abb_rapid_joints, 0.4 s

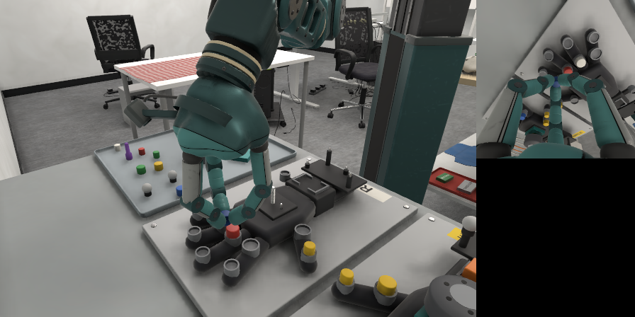R joints -73 40 65 -13 -67 -161, 268 545 98, 0 -1 -100, -58 -82 0, 7, tips 0 -11 152, 11 7 152, -10 6 152. Torso joints 717. Base. Camera 211 845 332, 12 -88 -47, -99 -12 -3
MoveAbsJ [-73.2,40.5,64.6,-13.0,-67.4,-160.8], vmax, fine, tool0;
g_MoveTo 7.2;
Set_thumb [0.0,-11.0,151.7];
Set_index [11.3,6.5,151.8];
Set_middle [-10.1,5.8,151.6];
Set_torso [717.0];
Set_base [0.0,0.0,0.0];

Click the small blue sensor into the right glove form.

MoveAbsJ [-74.7,45.6,53.3,-12.6,-60.7,-160.4], vmax, fine, tool0;
g_MoveTo 5.8;
Set_thumb [0.0,6.7,141.8];
Set_index [-11.6,-7.4,135.8];
Set_middle [11.7,-6.1,135.8];
Set_base [0.3,0.0,0.0];
